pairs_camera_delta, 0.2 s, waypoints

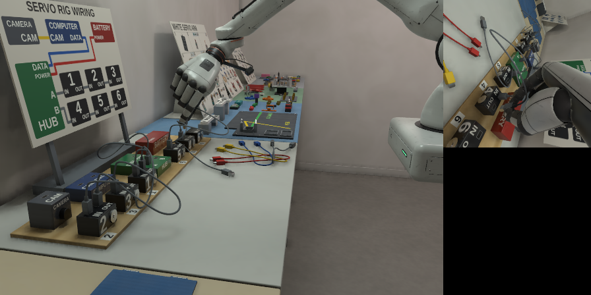R -116 -101 1187, -51 79 34, -21 27 -94, 0, tips 33 60 174, 31 90 180, 8 53 98, -14 52 85, -30 52 79. Base. Camera 344, 1 -96 -28

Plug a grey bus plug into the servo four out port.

position x=-1 y=+13 z=+2 rotation rx=-0.2 ry=+0.0 rz=-0.3 thumb thumb_x=-1 thumb_y=+13 thumb_z=-5 index index_x=-1 index_y=-15 index_z=-4 ring ring_x=+0 ring_y=-1 ring_z=+1 little little_x=+1 little_y=+0 little_z=+0 | base forward=+0 left=+0 turn_left=+0.0
